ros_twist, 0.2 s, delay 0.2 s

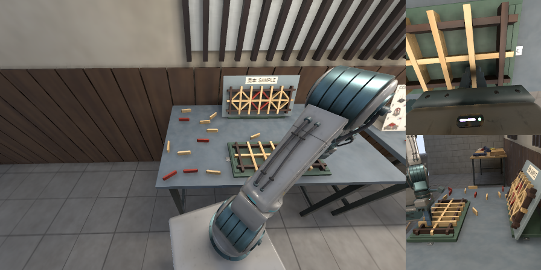R 225 -468 43, 9 -3 -100, -26 -97 0, 11. Base. Camera 0 128 622, 66 -19 -73, -28 -96 0

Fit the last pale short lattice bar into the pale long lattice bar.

twist: {linear: {x: 0.000, y: 0.000, z: -0.004}, angular: {x: 0.00, y: 0.00, z: 0.00}}
gripper: {position: 0.024}
cmd_vel: {linear: {x: 0.000, y: 0.000}, angular: {z: 0.00}}
